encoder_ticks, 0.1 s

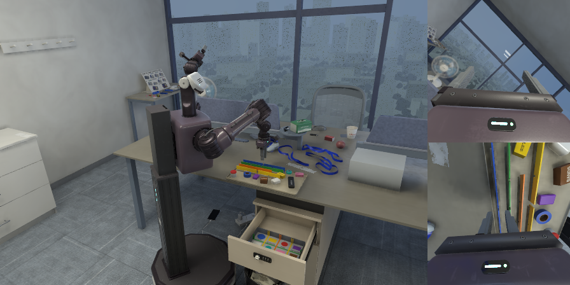R joints 115 -3 -124 77 -61 31 45, 518 31 390, 0 0 -100, -81 -59 0, 28. L joints 78 57 -1 133 -2 -109 56, 295 442 998, 56 77 30, 46 -60 65, 110. Torso joints 596. Base. Camera -390 -1376 1179, 35 86 -38, 92 -40 -5
3357,2018,637,2928,1359,2406,2558,28,2934,2700,2041,3563,2025,813,2690,110,596,0,0,2048

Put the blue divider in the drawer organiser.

3354,2019,637,2929,1360,2402,2561,28,2934,2700,2042,3563,2026,813,2690,110,596,0,0,2048
